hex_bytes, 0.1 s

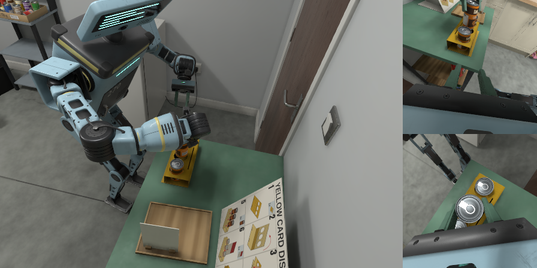R -18 761 698, -27 86 43, 83 -2 55, 54. L -34 786 963, -5 53 -84, -100 -1 5, 40. Base. Camera 1723, 6 71 70, 100 -8 0

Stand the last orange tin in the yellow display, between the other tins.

7D77E783A8008008009A0800800800800800800A29800800800
